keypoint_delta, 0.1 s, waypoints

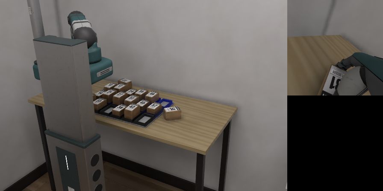R -493 816 1979, -30 95 2, 8 1 100, 96, tips 15 -12 123, 22 103 125, 3 99 125. Base. Camera 851, -1 40 91, 100 3 0

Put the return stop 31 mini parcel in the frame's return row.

R505502498487496516495497490t500520504i499491503m501490500 B500500500
